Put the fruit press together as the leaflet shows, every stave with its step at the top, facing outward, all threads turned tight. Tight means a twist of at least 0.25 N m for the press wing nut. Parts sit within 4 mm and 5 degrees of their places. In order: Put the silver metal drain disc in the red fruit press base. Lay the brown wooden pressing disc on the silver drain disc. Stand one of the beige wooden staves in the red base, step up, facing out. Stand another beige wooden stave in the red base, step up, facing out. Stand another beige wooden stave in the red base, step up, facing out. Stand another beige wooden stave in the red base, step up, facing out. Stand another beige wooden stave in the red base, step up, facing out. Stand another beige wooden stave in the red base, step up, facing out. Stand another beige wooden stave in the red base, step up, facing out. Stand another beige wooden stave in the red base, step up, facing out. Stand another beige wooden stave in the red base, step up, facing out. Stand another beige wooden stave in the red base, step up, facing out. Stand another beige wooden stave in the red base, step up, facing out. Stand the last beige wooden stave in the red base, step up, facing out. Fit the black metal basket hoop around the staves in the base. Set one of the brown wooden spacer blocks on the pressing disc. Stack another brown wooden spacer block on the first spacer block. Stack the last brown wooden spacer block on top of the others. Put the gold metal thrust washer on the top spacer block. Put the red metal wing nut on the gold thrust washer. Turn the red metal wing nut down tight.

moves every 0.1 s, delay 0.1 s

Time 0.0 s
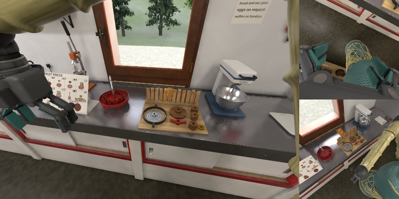C536 R428560300499600499600501493112e545476299 E503535

hold
R500498500
R500493500e500493500
R500487500e500486500
R500482499e500481500
R500477499e500480500
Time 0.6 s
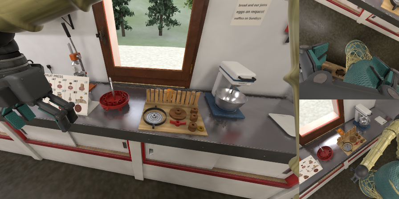C536 R428559300499600499600501493112e545477299 E503535

R500474500e501479499
R500477500e500480500
R500480500e500480500
R499480500e500480500
R499481500e500480500
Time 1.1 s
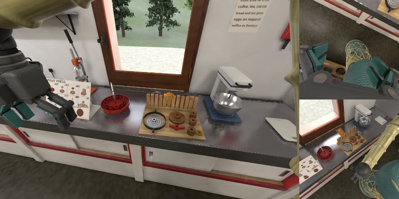C536 R428558300499600499600501493112e546476299 E503535

R500481500e500480500
R500481500e500480500
R500481500e500480501
R500480500e500480501
R500479500e500479500
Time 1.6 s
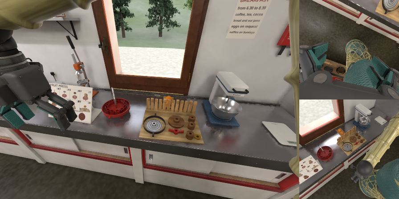C536 R428558300499600499600501493112e546476299 E503535

R500479500e500479500
R500480500e500479500
R500484500e499480500
R500490500e499484501
R500496499
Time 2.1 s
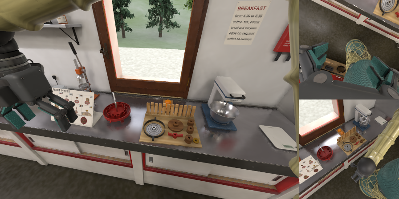C536 R428560300499600500600501493112e545476299 E503535

hold
R500499500
hold
hold
B500500501
B502500508
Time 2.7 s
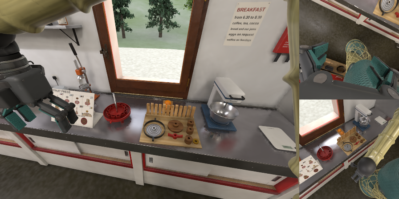C536 R428560300499600499600501493112e545476299 E503535

B505500520
R499500501 B509500533
R498500501 B512500546
B514501556
B516501564
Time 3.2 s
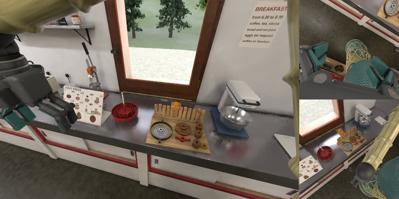C536 R428560300499600499600501493112e543476301 E503535

R499500499 B518501569
B519501572
B519501574
R499500500 B518501572
B518501567
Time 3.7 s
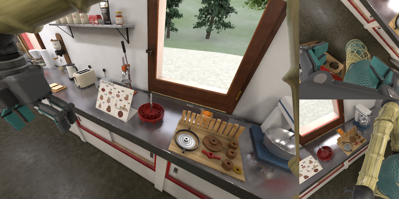C536 R428560300499600499600501493112e542476301 E503535

B516501559
B513501550
B510501538
R501499499 B507500525
B503500512
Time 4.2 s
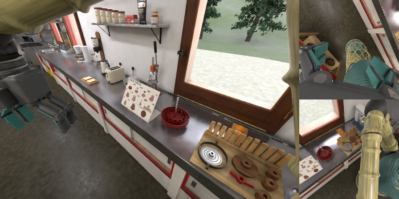C536 R428560300499600499600501493112e545476299 E503535

R502500500
hold
hold
R499500500
hold
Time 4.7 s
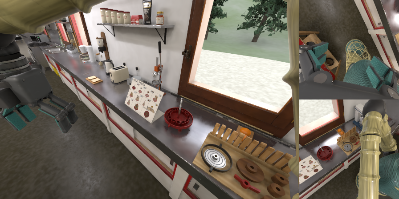C536 R428560300499600500600501493112e545476299 E503535

hold
hold
E488503
E463509
E430516
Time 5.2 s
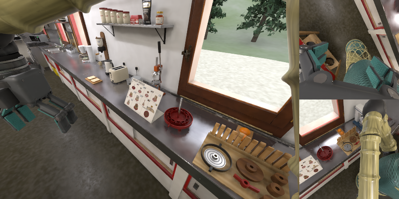C536 R426560298499600499600501495112e543476300 E502535

E400523
E383527
E382528
E399524
E431516
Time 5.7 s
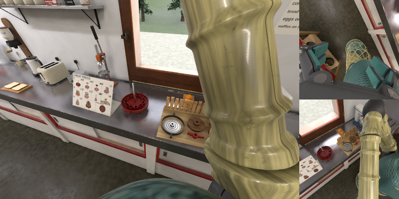C544 R397556252499600499588501548112e496473316 E470543

hold
hold
hold
hold
hold
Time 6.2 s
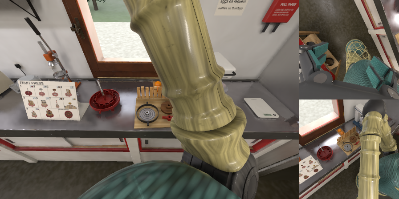C546 R394555235500600499578501563112e480472315 E460545

hold
R501501501500500500460
R503504507501501500460
R506509515502503500460
R512517526503505502470
R517525537504506503500e525495514
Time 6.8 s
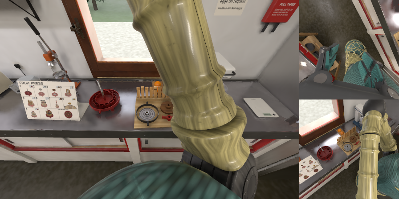C546 R397560242499600502580500560062e484471318 E460545

R521528544504507503500e528495514
R522530546505508503500e529496514
R521531546505509503500e527496512
R521531546506509503500
R522530547506508503500
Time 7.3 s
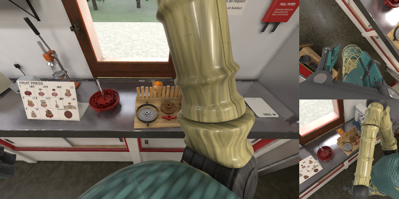C546 R409577266494599511589500546062e499469325 E460545

R522530547506508503500e522497507
R522531547506509502500e519496503
R521531546506509502500e516497502
R521531547506508502500e513498502
R521530547507508502500e510498500
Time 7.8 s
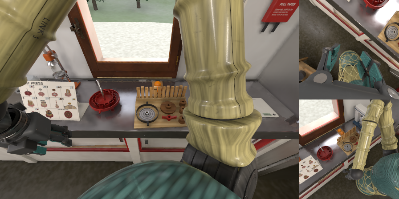C546 R421595293492597522595500532062e509469329 E460545

R523530547507509502500e506498499
R524530545507509501500e503499499
R525530544507508501500e500499498
R526531544507508501500e497500499
R528530543507509501500e494501500
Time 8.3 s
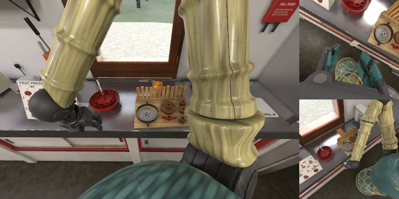C546 R435613318494594534599500516062e511469330 E460545

R529531542507509501500e492504503
R531531540507508501500e490507507
R532530540507508500500e488510512
R532530541507509499500e488514517
R531531541507509499500e488519522
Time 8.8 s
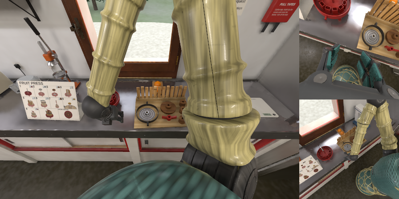C546 R453630340500589545600500499062e507474337 E460545

R531531541507508500500
R533531540507508500500
R534531539507509499500
R532531540507509499500
R531531541507508499500e502533534
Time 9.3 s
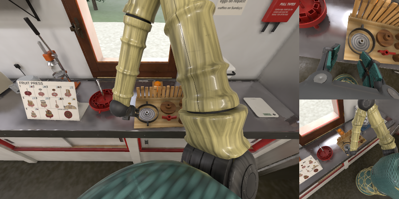C546 R471648362509584554599500483062e506488354 E460545

R532531540507508499500e504534533
R532530539507508499500e503533529
R529529537507508498500e502532527
R521525528505506498500
R513521517503503499500
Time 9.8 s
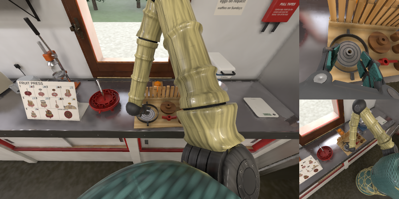C546 R488665381519578560595500469062e508506369 E460545

R505517508
R501513502
R499508500
R499504500
R499502500
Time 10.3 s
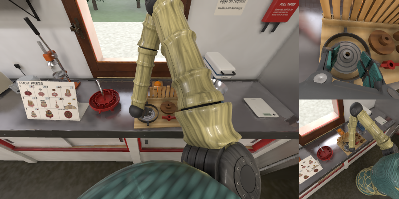C546 R489671383520577561595500469062e507513373 E460545

hold
hold
hold
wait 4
R501502507500501500488
R504506514
